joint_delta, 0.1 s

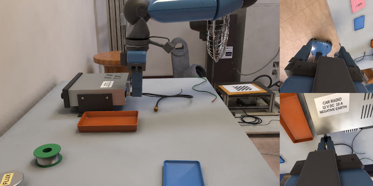R joints 38 30 59 -1 -87 19, 507 -547 60, 2 -4 -100, -83 -56 0, 10. L joints -26 52 58 0 -110 26, 635 -58 274, 0 0 -100, 0 -100 0, 94. Torso joints 755. Camera 1099 -97 311, -76 -56 -33, -59 81 -3

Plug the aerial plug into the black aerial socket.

R503518469500516496490 L499504491500504501500
